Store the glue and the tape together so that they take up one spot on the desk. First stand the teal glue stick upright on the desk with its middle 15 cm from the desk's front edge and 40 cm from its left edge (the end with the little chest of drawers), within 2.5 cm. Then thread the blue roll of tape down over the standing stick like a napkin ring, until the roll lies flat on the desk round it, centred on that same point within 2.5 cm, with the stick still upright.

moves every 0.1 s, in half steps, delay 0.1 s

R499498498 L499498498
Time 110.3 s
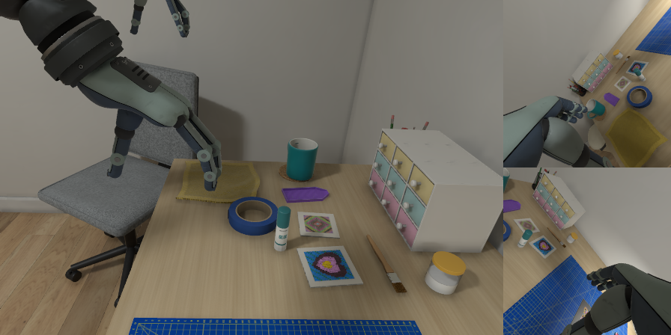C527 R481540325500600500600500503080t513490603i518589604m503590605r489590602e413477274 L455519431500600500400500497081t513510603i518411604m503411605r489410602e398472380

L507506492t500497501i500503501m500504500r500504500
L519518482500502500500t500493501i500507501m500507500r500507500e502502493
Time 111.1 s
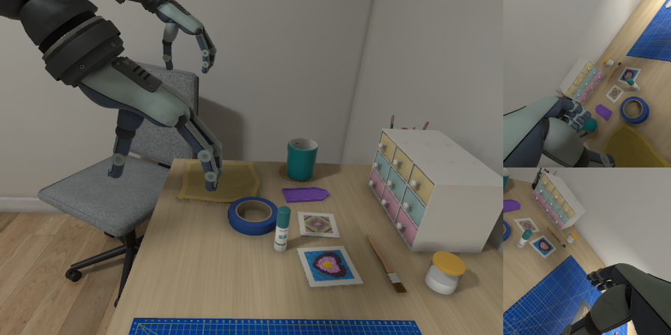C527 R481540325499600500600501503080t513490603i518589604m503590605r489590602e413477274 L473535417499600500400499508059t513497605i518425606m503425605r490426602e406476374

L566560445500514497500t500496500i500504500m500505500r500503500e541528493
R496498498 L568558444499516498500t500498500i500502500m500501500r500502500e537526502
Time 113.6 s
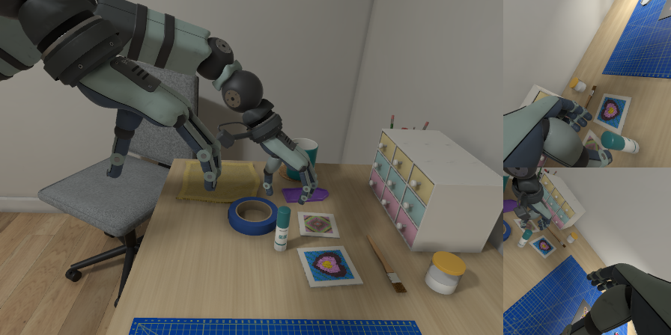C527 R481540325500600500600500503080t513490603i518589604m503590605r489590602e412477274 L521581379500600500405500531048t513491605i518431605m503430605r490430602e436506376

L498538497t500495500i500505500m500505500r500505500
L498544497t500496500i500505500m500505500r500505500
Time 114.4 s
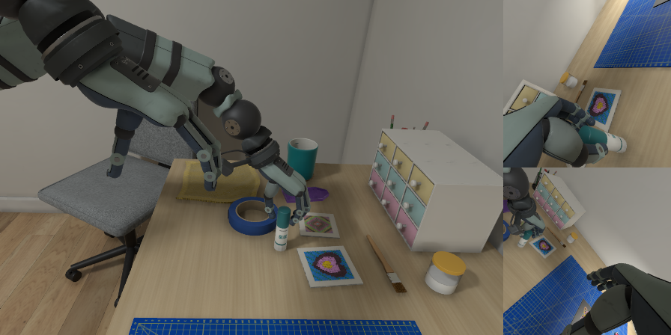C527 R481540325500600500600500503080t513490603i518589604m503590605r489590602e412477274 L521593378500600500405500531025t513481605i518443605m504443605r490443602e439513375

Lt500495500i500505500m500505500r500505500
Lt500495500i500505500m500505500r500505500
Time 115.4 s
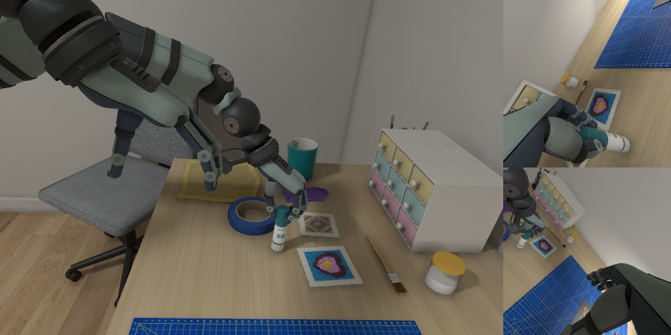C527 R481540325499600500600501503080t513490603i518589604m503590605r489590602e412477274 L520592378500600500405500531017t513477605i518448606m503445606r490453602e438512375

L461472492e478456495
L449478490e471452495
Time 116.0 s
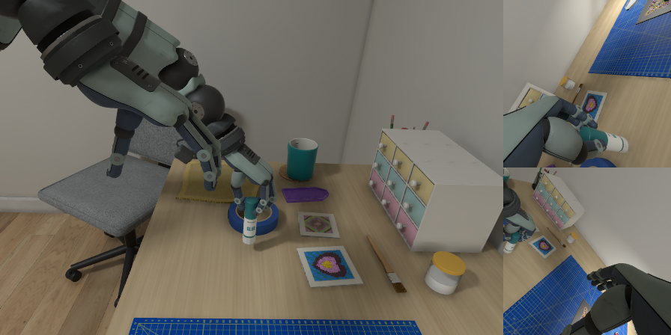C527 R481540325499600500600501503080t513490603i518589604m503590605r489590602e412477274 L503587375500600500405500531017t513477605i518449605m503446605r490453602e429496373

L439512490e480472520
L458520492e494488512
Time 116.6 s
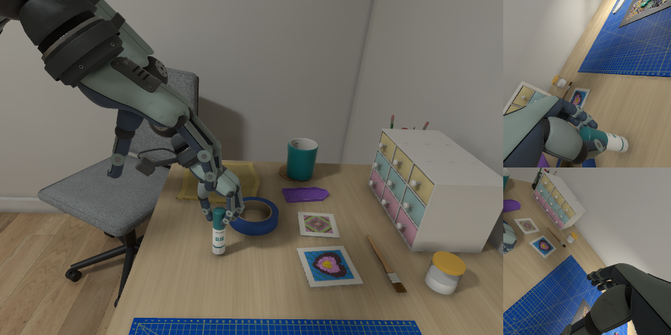C527 R481540325499600500600501503080t513490603i518589604m503590605r489590602e413477274 L490591373500600501405500531017t513477605i518449605m503446605r490453602e424489375

hold
hold
L498502501
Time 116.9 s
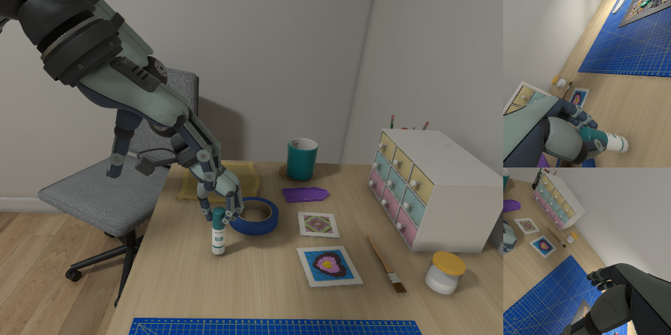C527 R481540325500600500600500503080t513490603i518589604m503590605r489590602e412477274 L490591373500600501405500531017t513477605i518449605m503446605r490453602e424489375

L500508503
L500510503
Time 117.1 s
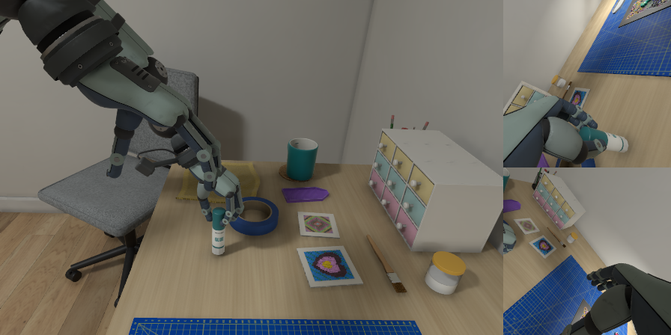C527 R481540325500600500600500503080t513490603i518589604m503590605r489590602e412477274 L490592373500600500405500531017t513477605i518449605m503446605r490453602e424490375

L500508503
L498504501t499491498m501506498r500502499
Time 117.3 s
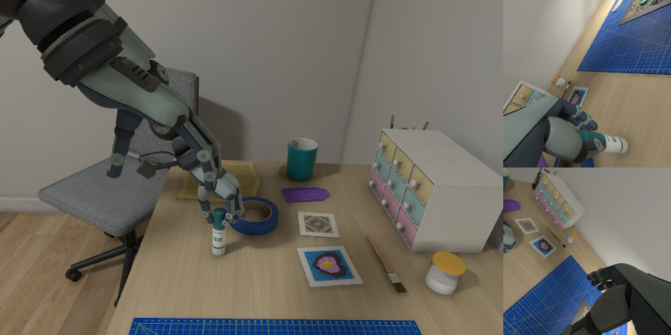C527 R481540325500600500600500503080t513490603i518589604m503590605r489590602e412477274 L490593373500600500405499531006t514470603i518453604m503450604r490453602e425491375

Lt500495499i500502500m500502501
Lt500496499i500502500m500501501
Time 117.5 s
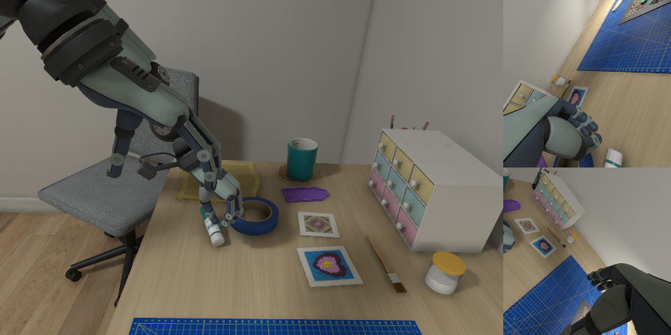C527 R481540325500600500600500503080t513490603i518589604m503590605r489590602e412477274 L490594374500600500405499531002t513467603i518454604m504452604r490454602e425491375

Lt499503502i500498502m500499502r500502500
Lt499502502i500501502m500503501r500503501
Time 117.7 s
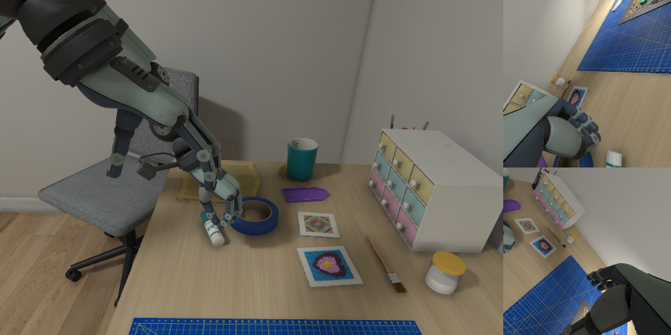C527 R481540325500600500600500503080t513490603i518589604m503590605r489590602e412477274 L490594373500600500405499531000t513466603i518454604m503452605r490455602e425491375

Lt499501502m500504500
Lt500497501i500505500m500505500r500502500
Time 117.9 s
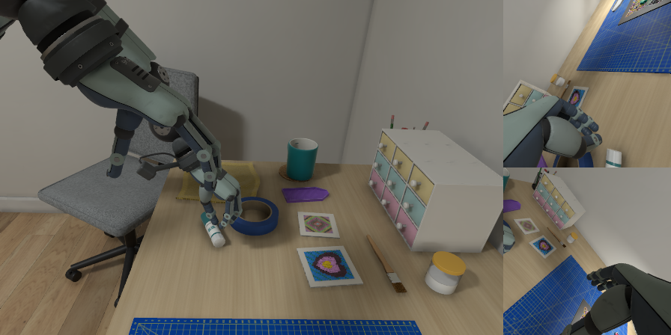C527 R481540325500600500600500503080t513490603i518589604m503590605r489590602e412477274 L490594373500600500405499531002t513468604i518454606m503453606r490457602e425491375

L498498501t500501500i500501500m500499500r500495500
L494498512494490499500t500505500i500493500m500493500r500490500
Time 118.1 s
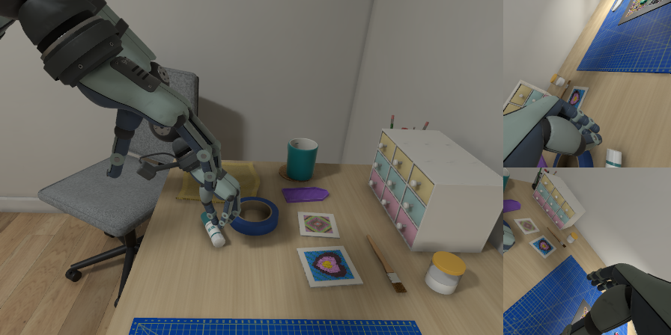C527 R481540325500600500600500503080t513490603i518589604m503590605r489590602e412477274 L490594374500600501405499531000t513467605i518456606m503455605r490457602e425491375

L489500524489478499500t500510500i500489500m500490500r500487500
L487500528487472500500t500512500i500487500m500488500r500492499
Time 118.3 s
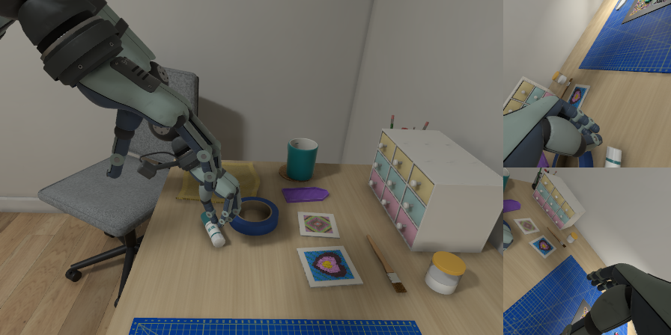C527 R481540325500600500600501503080t513490603i518589604m503590605r489590602e412477274 L489594376500600496403501523008t512471605i518451606m503450605r490449602e425490378

L488500527486470498500t500512500i500487499m500488500r500489500
L489502524486470498500t500512500i500488500m500488500r500488500
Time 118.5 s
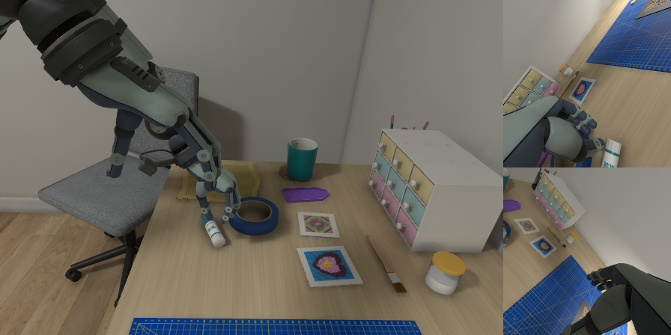C527 R481540325500600500600500503080t513490603i518589604m503590605r489590602e412477274 L488594379501600491401502512023t512478605i518443606m503442605r490444602e425489380

L487502523486470498500t500512500i500488500m500488500r500486500
L489504521486470498500t500510500i500491500r500490500
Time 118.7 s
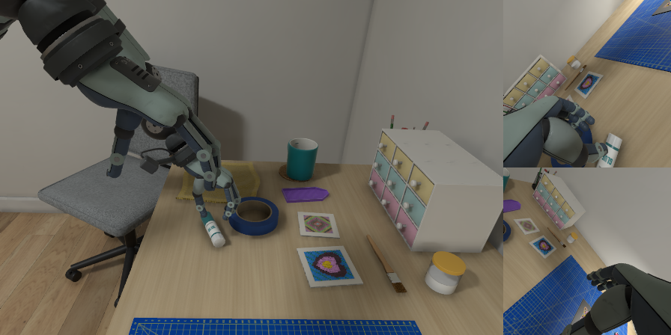C527 R481540325500600500600500503080t513490603i518589604m503590605r489590602e412477274 L487594381503599486400503500037t512485605i518436606m503435605r489436602e424489381

L490506523487470500500t500506500
L489506524487470500500
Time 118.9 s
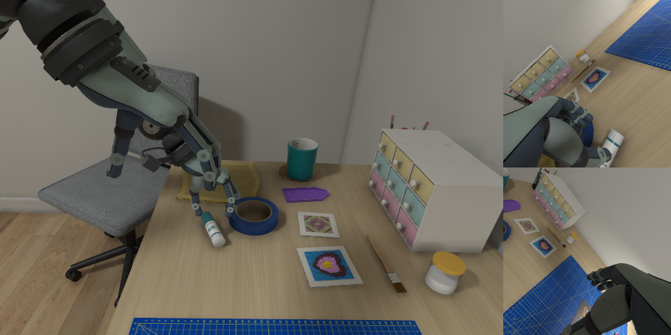C527 R481540325500600500600500503080t513490603i518589604m503590605r489590602e412477274 L487595383505598482400503491045t512489605i518432606m503431605r489431602e424489382

L487508523486470498500
L489510524486470498500
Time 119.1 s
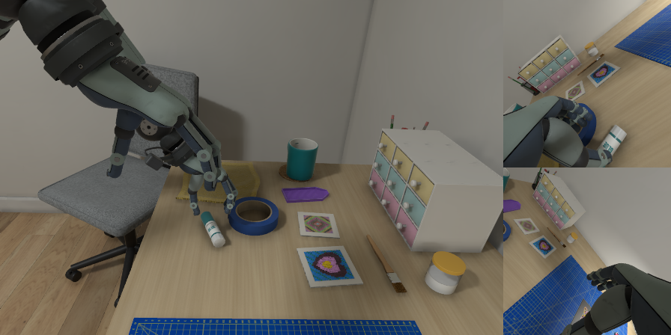C527 R481540325500600500600500503080t513490603i518589604m503590605r489590602e412477274 L486595386507597478402503480048t512491605i518431605m503431605r489430602e424489384

L487512526484472500500
L487512526489478499500
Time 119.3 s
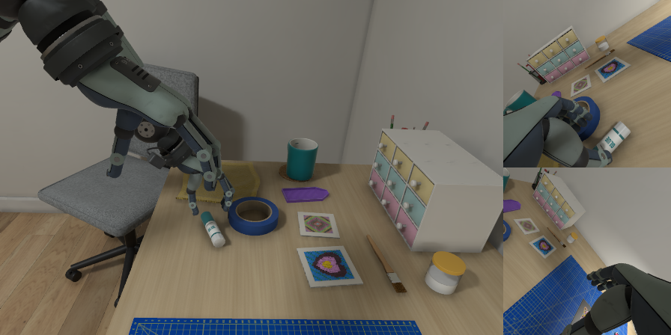C527 R481540325500600500600500503080t513490603i518589604m503590605r489590602e412477274 L484597389511595472406501466048t512491605i518430605m503431605r489430602e425490387

L487514526494486499500
L491508515
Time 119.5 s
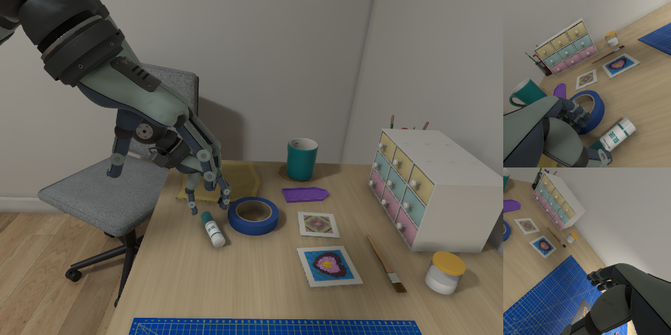C527 R481540325500600500600500503080t513490603i518589604m503590605r489590602e412477274 L483598391513595470408500461048t512491605i518430605m503431605r489430602e425490388

L497502505500498500500
hold
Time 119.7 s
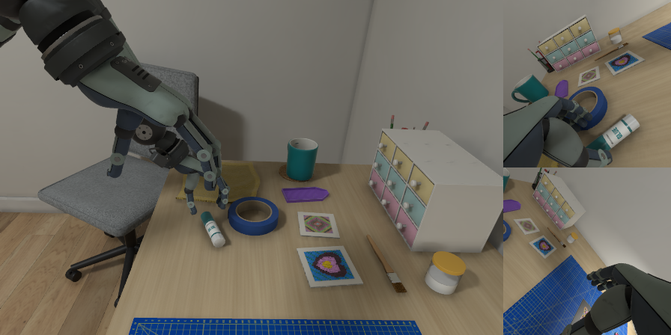C527 R481540325500600500600500503080t513490603i518589604m503590605r489590602e412477274 L483599393513594470408500460048t512491605i518430605m503431605r489430602e426491389

hold
L499510498
L499522498500502500500
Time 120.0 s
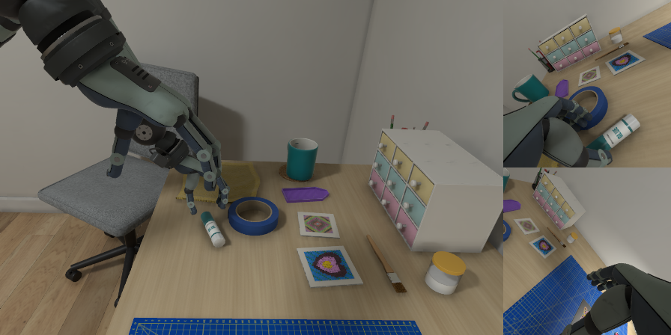C527 R481540325500600500600500503080t513490603i518589604m503590605r489590602e412477274 L483599393513595470408500460048t512491605i518430605m503431605r489430602e426491389

L500528500
L500530500
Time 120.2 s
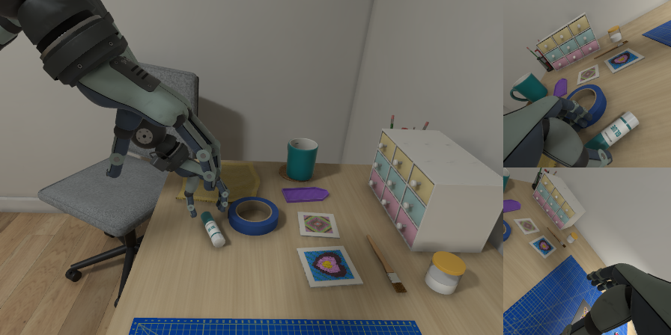C527 R481540325500600500600500503080t513490603i518589604m503590605r489590602e412477274 L483602392513595470408500460048t512491605i518430605m503431605r489430602e428493390

L499528498
L499524498
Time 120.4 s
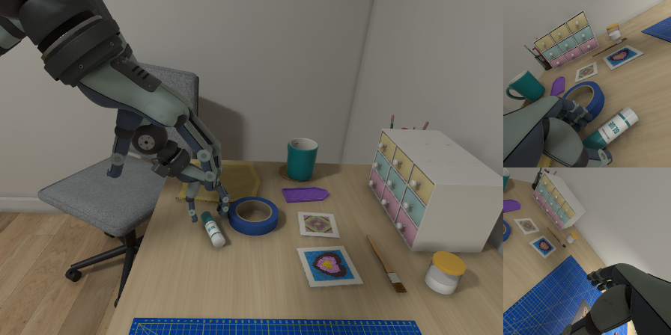C527 R481540325500600500600500503080t513490603i518589604m503590605r489590602e412477274 L483606393513595470408500461048t512491605i518430605m503431605r489430602e431497391

L499514498
hold
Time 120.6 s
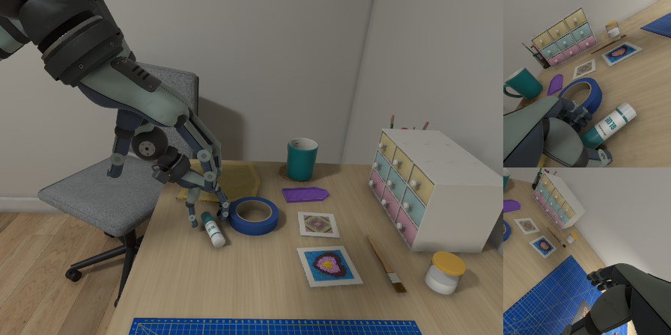C527 R481540325500600500600500503080t513490603i518589604m503590605r489590602e412477274 L483609393513595470408500461048t512491605i518430605m503431605r489430602e432498391

hold
hold
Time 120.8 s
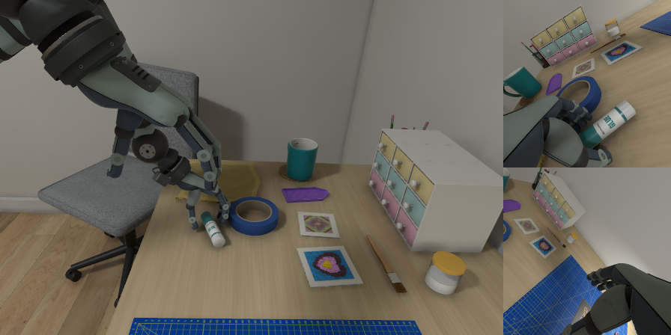C527 R481540325500600500600500503080t513490603i518589604m503590605r489590602e412477274 L483609392513595470408500461048t512491605i518430605m503431605r489430602e432498391

L497500500
L497504500
L497506500
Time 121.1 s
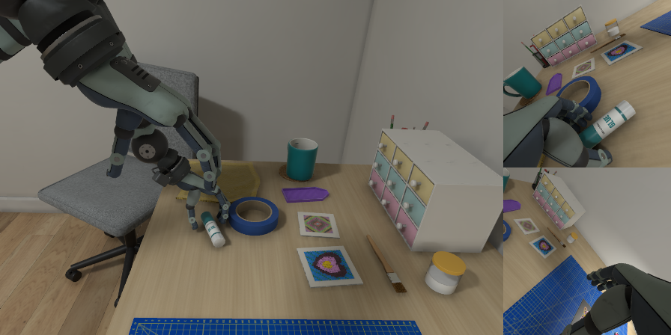C527 R481540325500600500600500503080t513490603i518589604m503590605r489590602e412477274 L483609393513595470408500461048t512491605i518430605m503431605r489430602e432498391

L499506498
L499498498
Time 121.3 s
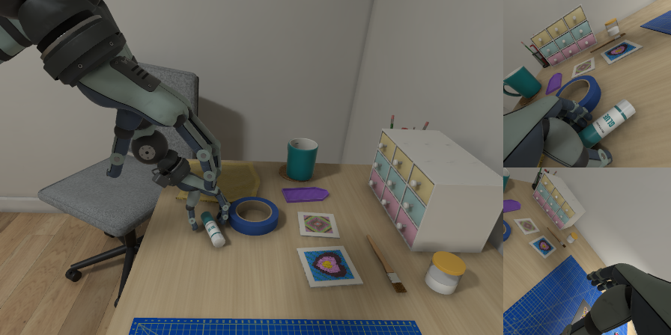C527 R481540325500600500600500503080t513490603i518589604m503590605r489590602e412477274 L483610393513595470408500460048t512491605i518430605m503431605r490431602e432499391

hold
Lr500499500
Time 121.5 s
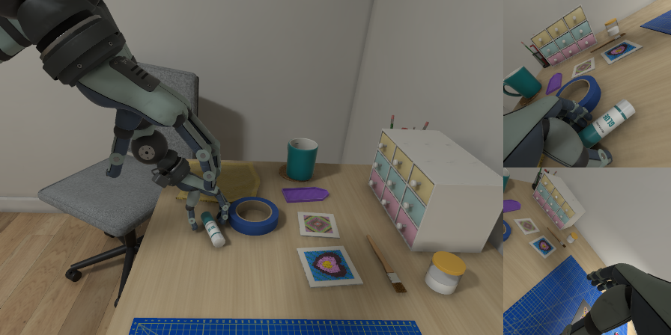C527 R481540325500600500600500503080t513490603i518589604m503590605r489590602e413477274 L483609393513595470408500460048t512491605i518430605m503431605r490430602e432499391

hold
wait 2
Lt500497500i500503500m500503500r500503500
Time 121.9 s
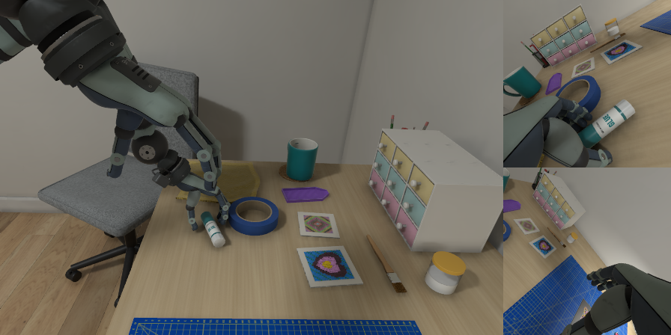C527 R481540325500600500600500503080t513490603i518589604m503590605r489590602e412477274 L483609392513595470408500461047t512491605i518431605m503431605r490430602e432499391

Lt500495500i500505500m500505500r500505500
Lm500505500
Lt500496500i500505500m500505500r500505500
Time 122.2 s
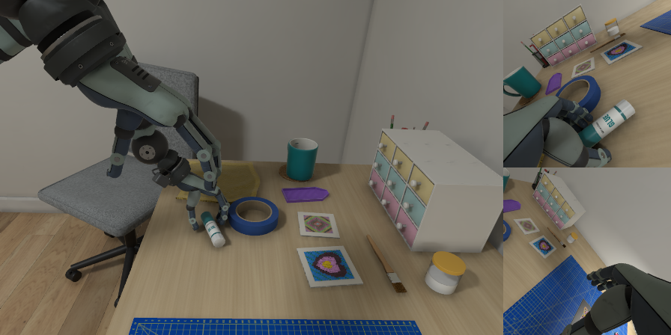C527 R481540325500600500600500503080t513490603i518589604m503590605r489590602e412477274 L483609392513595470408500461040t512488605i518434605m503435605r490433602e432499391

Lt500496500i500505500m500505500r500505500
Lt500496500i500505500m500505500r500505500
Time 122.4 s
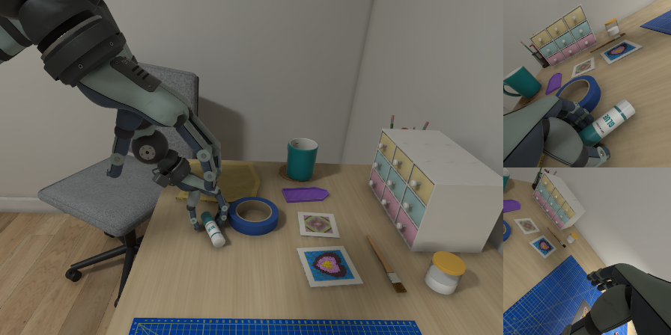C527 R481540325500600500600500503080t513490603i518589604m503590605r489590602e412477274 L483609392513595470408500461036t512486605i518437605m503437605r490436602e432499391

Lt500496500i500505500m500505500r500505500
Lt500495500i500505500m500505500r500505500
